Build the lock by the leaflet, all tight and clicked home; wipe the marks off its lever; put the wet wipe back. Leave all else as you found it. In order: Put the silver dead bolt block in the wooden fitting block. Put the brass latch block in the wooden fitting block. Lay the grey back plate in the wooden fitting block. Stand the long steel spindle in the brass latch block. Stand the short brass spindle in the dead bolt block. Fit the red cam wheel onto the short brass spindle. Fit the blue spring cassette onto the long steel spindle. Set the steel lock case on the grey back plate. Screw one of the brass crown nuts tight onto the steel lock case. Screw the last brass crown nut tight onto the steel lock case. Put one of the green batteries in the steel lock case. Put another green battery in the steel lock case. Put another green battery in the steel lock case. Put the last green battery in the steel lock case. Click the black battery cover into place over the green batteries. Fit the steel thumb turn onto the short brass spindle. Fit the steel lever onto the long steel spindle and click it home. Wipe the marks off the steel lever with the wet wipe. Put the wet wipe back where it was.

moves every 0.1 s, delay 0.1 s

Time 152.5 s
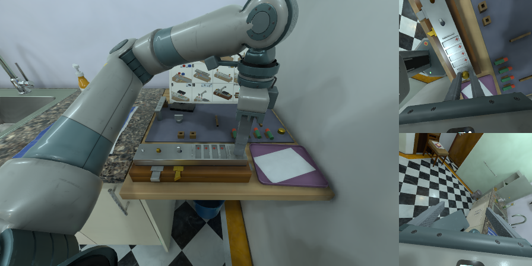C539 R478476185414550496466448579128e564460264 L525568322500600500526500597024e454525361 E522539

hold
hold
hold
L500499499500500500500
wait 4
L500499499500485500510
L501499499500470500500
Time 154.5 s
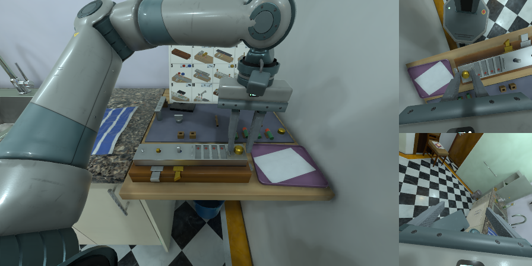C539 R478476184414550496466448579128e564460264 L525568322500600500401500483034e447505353 E522539

L500499499500427500500e493471484
L500499499500428499500
L499499499500428500500e495471482
L500499499500428500500
L500499499500428500500e497469479
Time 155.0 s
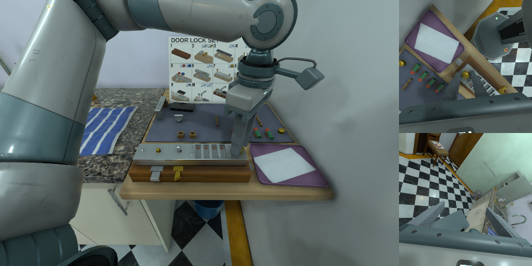C539 R478476185414550496466448579128e564460264 L525568322500600500456500410034e444492346 E522539

L500499499500428499500
L500499499500428499500e498470476
L499499499500428499500
L500499499500428500500e503469472
L500498499499428500500
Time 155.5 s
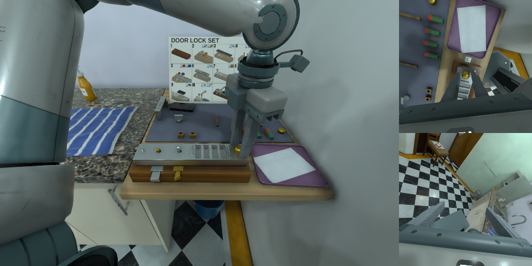C539 R478476185414550496466448579128e564460264 L525568322500600500555500417034e444480336 E522539

L500498499500428500500e506468467
L500499499500428499500
L500499499500428500500e510468461
L500499499500429499500
L500498500500438500500e507483478
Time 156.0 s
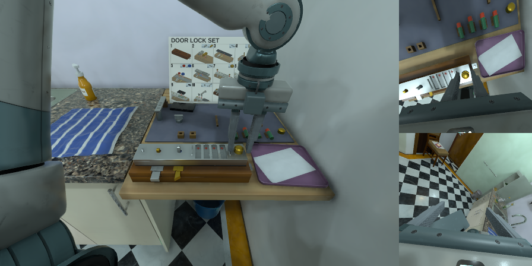C539 R478476185414550496466448579128e564460264 L525568322500600500599500516034e447467321 E522539

L500499500500449500500e501497497
L500500500500468500500e497507510
L499501500500485500478e496511515
L499500499500503500500e493518523
L500499499500518499500e492522528
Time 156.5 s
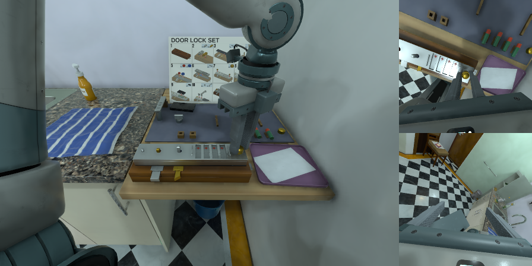C539 R478476185414550496466448579128e564460264 L525568322500600500587500549024e447468323 E522539

L500499499500537500500
L500499499500554500500
L500499499500566500500e495532533
L500499499500571500500
L500499499500572500500e498532529
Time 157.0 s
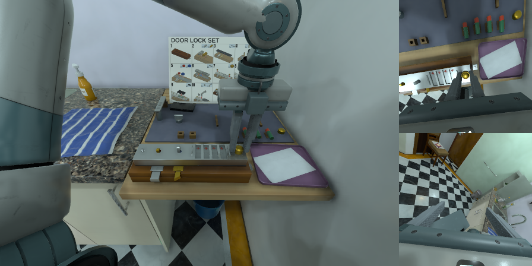C539 R478476185414550496466448579128e564460264 L525568322500600500594500467024e444480336 E522539

L500499499500572500500
L500499499500572500500e500531525
L500499499500572500500
L500499499500572500500e503530521
L500499499500572500500
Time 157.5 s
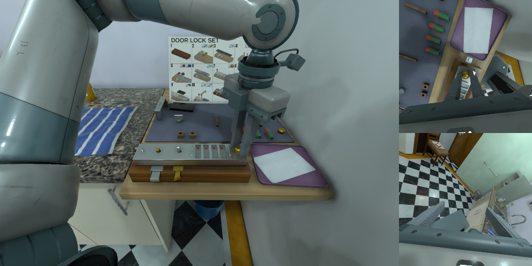C539 R478476185414550496466448579128e564460264 L525568322500600500519500402024e444493346 E522539

L500499499500572500500
L500499499500571500500e505529517
L500499500500570500500e505525514
L500499500500568500500e504518510
L500499500501568500500
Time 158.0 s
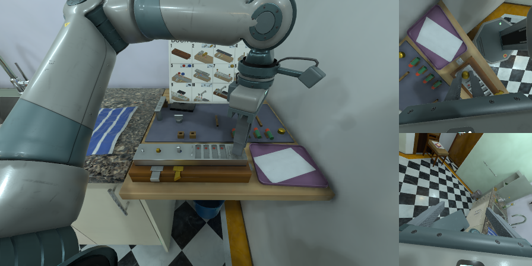C539 R478476185414550496466448579128e564460264 L525568322500600500433500426023e446504353 E522539

L500499500501569500500
L500499500501571500500e507525511
L500499500501571500500
L500499499500560500500
L500499499500545500500
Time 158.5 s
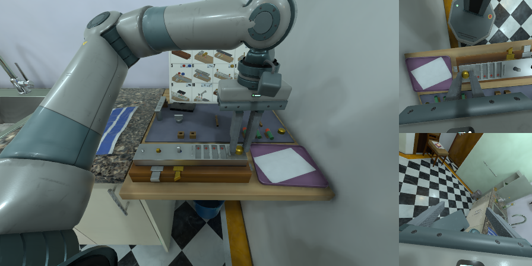C539 R478476185414550496466448579128e564460264 L525568322500600500402500522022e449514357 E522539

L500499499500527500500
hold
hold
hold
hold
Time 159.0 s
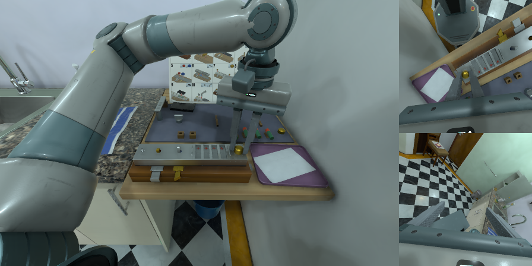C539 R478476184414550496466448579128e564460264 L525568322500600500407500538022e450517358 E522539

L500499499500507500500
L500499499500514500500e501503501
L500499499500520500500
L500499499500522500500
L500499499500523500500
L500499499501522500500e500500500
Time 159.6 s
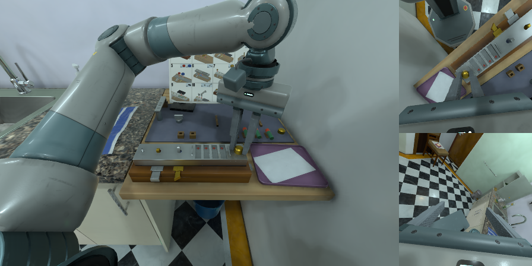C539 R478476185414550496466448579128e564460264 L525568322500600500418500557022e451519359 E522539

L500499499501522500500e497493498
L500499499500522500500
L500499499500523500500
L500499499500523500500e502504501
L500499499500522500500
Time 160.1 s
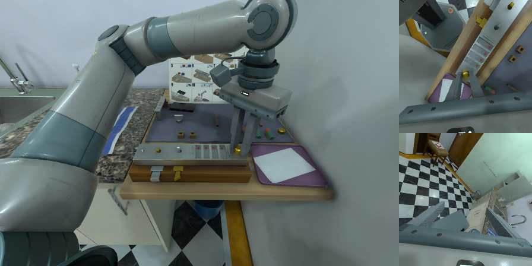C539 R478476185414550496466448579128e564460264 L525568322500600500444500583022e451519359 E522539

L500499499500522500500e499499500
L500499499500522500500e497496499
L500499499500523500500
L500499499501523500500e500500500
L499499499501523500500
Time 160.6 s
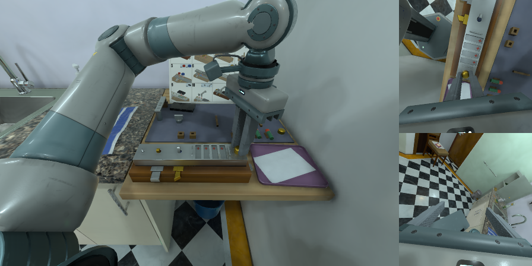C539 R478476185414550496466448579128e564460264 L525568322500600500473500596022e451518359 E522539

L499499499501523500500
L499499499500522500500
L499499499500519500500
L500499499500514500500
L500499499500511500500
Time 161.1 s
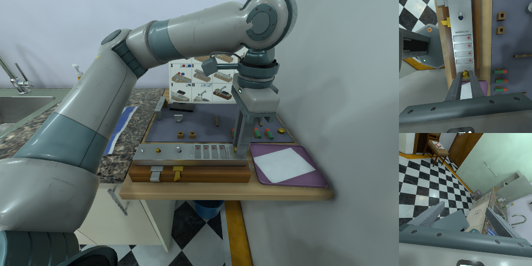C539 R478476184414550496466448579128e564460264 L525568322501600500499500600022e452521360 E522539

L500499499500497500500
hold
hold
hold
hold
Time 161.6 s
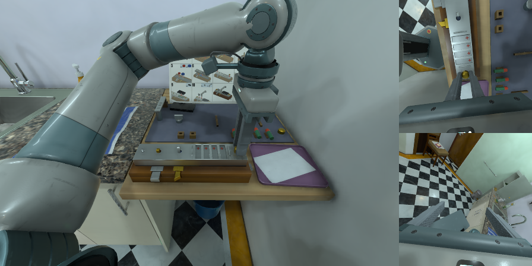C539 R478476184414550496466448579128e564460264 L525568322501600500497500600022e452521360 E522539

L500499499500500500511
hold
hold
hold
L500498499500500498500
L501493499501500495500
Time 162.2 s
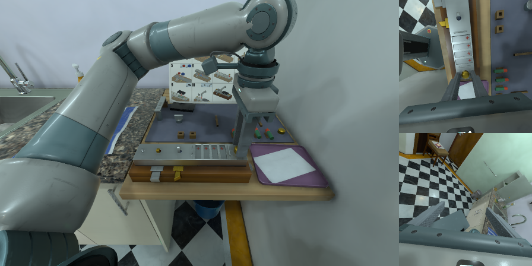C539 R478476184414550496466448579128e564460264 L525568322501600500497500600033e452521360 E522539

L503490499501499490500
L505488500501498485500
L508490503501493484500
L511494507501485488500
L515497511500475494505e498492497
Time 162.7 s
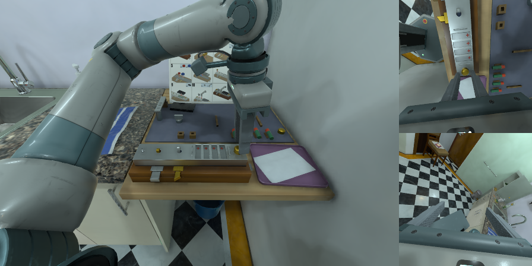C539 R478476184414550496466448579128e564460264 L528565323519598502490500599033e444522360 E522539

L519499516500466498500e509485495
L522499518500460499500e515482494
L523499520501456500500e521480493
L522499520501455500500
L522499521501455500500
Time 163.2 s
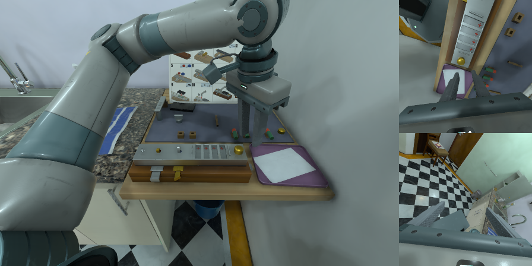C539 R478476185414550496466448579128e564460264 L535565330517598511444500583038e450515358 E522539

L521499520501456499500
L521499520501456499500
L521499519500456499500e528485490
L521499519500455499500
L521499519501455500500
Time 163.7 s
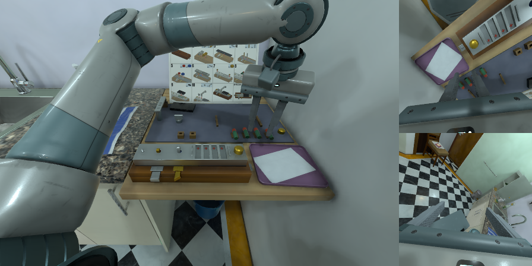C539 R478476184414550496466448579128e564460264 L545565340505598519403500526038e462509354 E522539

L521499519501455500500
L521498518501456500500
L521499518501456499500e532493487
L521499518501456499500e533494486
L521499517501455499500e533496486
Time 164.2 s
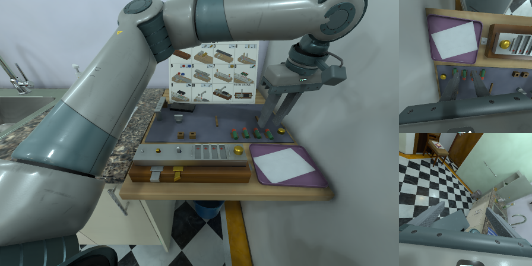C539 R478476184414550496466448579128e563460264 L553565347493598519405500468038e476505348 E522539

L521498517501455499500e536499486
L521499517501456500500e535502486
L521500517501456500500e536505486
L521501516501456500500e537508486
L521506516501456499500e536512487
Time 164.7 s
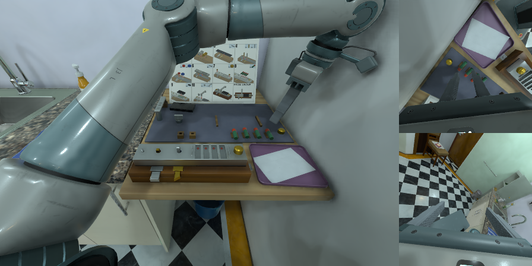C539 R478476184414550496466448579128e563460264 L562565354483598511444500417038e490506342 E522539

L521514515501457499500
R503499501 L501501500500500500500
hold
hold
L500499499
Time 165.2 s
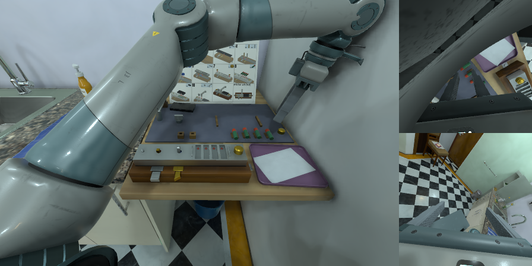C539 R478476185414550496466448579128e564460264 L563565355482598510451500413038e491506343 E522539

hold
L500499499500499500500
L500499499500498499500
L501499499499495496500
L502499498498490493500
L502499497497485489500
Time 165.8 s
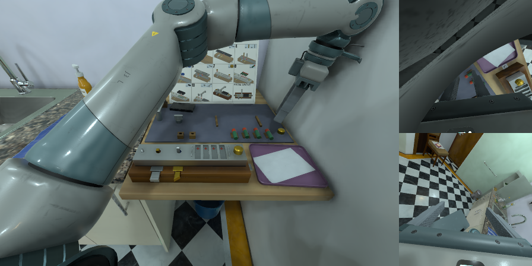C539 R478476185414550496466448579128e563460264 L563565355486599508458501409038e489506343 E522539

L502499497497481486500
L503499498497480484500
L504499499496479484500
L508501501496479484500e473504512
L512504505496479485500
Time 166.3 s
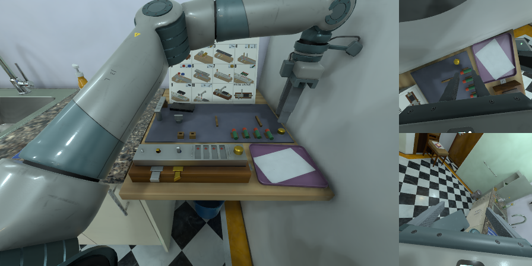C539 R478476184414550496466448579128e564460264 L566565355507600502487503401038e478507349 E522539

L517509509496482486500
L520516512497487490500
L520521514498492493500
L517525512
L512524508500498498500
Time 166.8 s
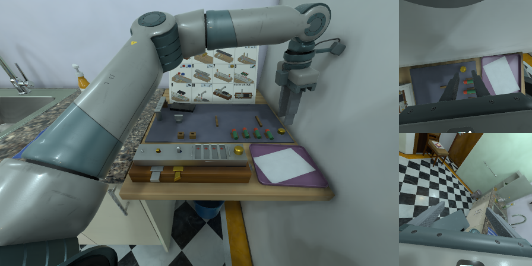C539 R478476185414550496466448579128e564460264 L573573360518598500502500400038e476513352 E522539

L507518504
L503511501
L500505500
hold
hold
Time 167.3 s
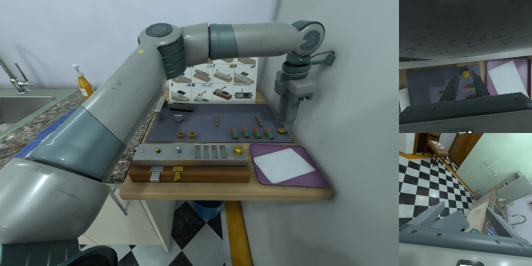C539 R478476184414550496466448579128e564460264 L575577361519598500503500400038e478517353 E522539

hold
hold
hold
hold
L498499499
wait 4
L499501499
L499505499e501500500
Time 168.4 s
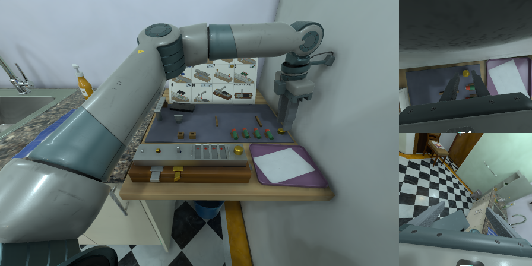C539 R478476184414550496466448579128e564460264 L574577361519598501503500400038e477517353 E522539

L499512498
L499517498
L499516498
L499512499
hold
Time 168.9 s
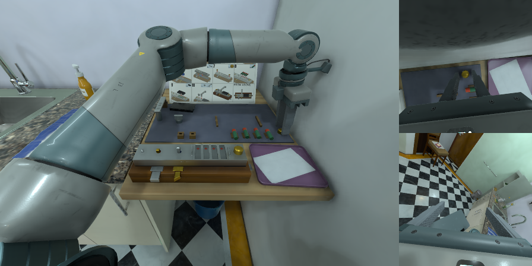C539 R478476184414550496466448579128e564460264 L574583361519598500503500400038e477519354 E522539

L499502499500500500473
hold
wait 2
L499498499
L499495499
L496490498500498500500
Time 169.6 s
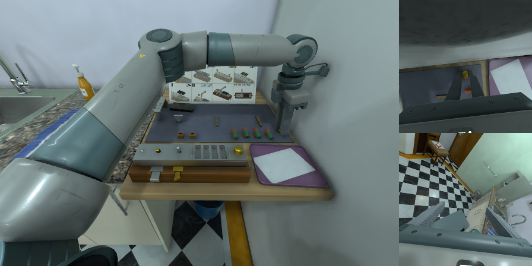C539 R478476184414550496466448579128e564460264 L574584361519598500503500400022e477519354 E522539

L487477495500492500500
L475464491500485500500
L458454485500475500500e461460493
L443453481500466500500
L432463477500460500500
